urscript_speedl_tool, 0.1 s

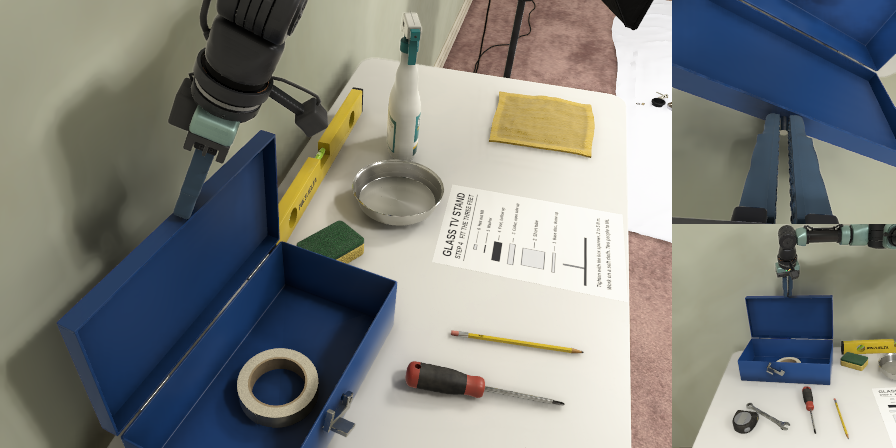R -158 417 504, -41 91 5, -8 1 -100, 7. Camera 711, 0 67 75, 100 0 0

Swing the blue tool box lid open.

speedl(in_tool([-0.060, -0.030, 0.031, -0.22, 0.00, -0.10]), a=5)
rq_move(231)
